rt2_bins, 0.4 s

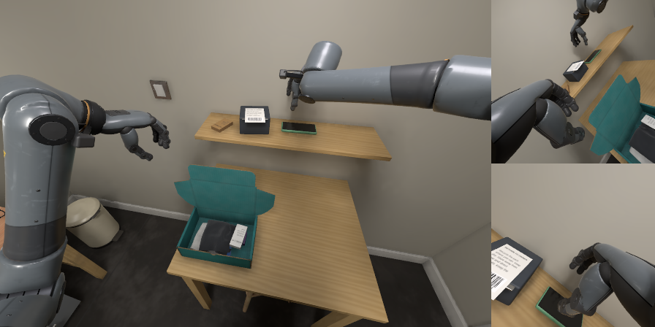R 787 -170 1245, 27 4 -96, 96 -7 27, 62, tips 17 8 124, 27 86 125, 6 86 125, -16 86 121. L 509 230 1231, 17 -12 -98, -81 55 -21, 31, tips 17 -23 123, 26 -71 125, 6 -71 125, -15 -71 121. Base. Head 0 42. Camera 134 0 1519, 74 0 -67, 0 -100 0

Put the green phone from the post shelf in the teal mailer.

0 110 102 94 123 171 110 90 128 128 128 128 128 128 128 128 128 128 128 128 128 128 128 128 128 128 172 128 128 128 128 128 128 128 128 128 128 128 128 128 128 128 128 128
